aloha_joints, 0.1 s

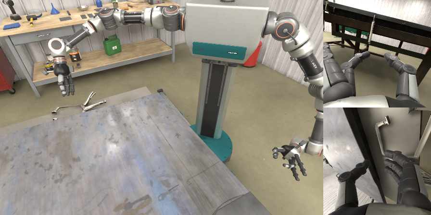R joints 72 89 -93 64 -43 57 -78, 524 -684 948, 49 33 -81, -67 -45 -59, 34, tips 0 -26 145, 23 25 147, 0 25 146, -23 25 147. L joints 2 49 -64 47 -139 -87 -66, 362 404 673, 83 -52 21, -55 -82 16, 33, tips 0 26 145, 23 -102 129, 0 -25 146, -23 -101 131. Torso joints 698. Base. Camera 1096 94 1508, -71 -30 -64, -37 93 -4
[0.031, 0.849, -1.112, 0.816, -2.420, -1.521, -1.145, 0.26, 0.000, 0.026, 0.145, 0.023, -0.102, 0.129, 0.000, -0.025, 0.146, -0.023, -0.101, 0.131, 1.251, 1.546, -1.621, 1.109, -0.748, 1.002, -1.353, 0.27, 0.000, -0.026, 0.145, 0.023, 0.025, 0.147, 0.000, 0.025, 0.146, -0.023, 0.025, 0.147, 0.698, 0.000, 0.000, 0.000]

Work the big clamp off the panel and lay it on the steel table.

[0.031, 0.849, -1.112, 0.817, -2.419, -1.521, -1.146, 0.27, 0.000, 0.027, 0.144, 0.023, -0.102, 0.130, 0.000, -0.025, 0.146, -0.023, -0.103, 0.129, 1.275, 1.579, -1.579, 1.106, -0.748, 1.095, -1.385, 0.27, 0.000, -0.026, 0.144, 0.023, 0.026, 0.147, 0.000, 0.025, 0.146, -0.023, 0.025, 0.147, 0.698, 0.000, 0.000, 0.000]
